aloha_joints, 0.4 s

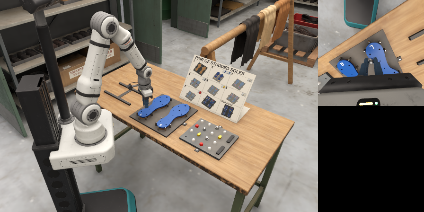R joints -35 18 133 -1 28 -160, 368 212 88, 1 0 -100, -26 96 0, 15. Torso joints 552. Base. Camera 228 -1059 1022, 14 79 -59, 99 -17 0
[-0.606, 0.317, 2.322, -0.011, 0.494, -2.793, 0.14, 0.552, 0.000, 0.000, 0.000]

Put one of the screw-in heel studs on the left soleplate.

[-0.707, 0.339, 2.340, 0.002, 0.452, -2.900, 0.00, 0.552, 0.000, 0.000, 0.000]
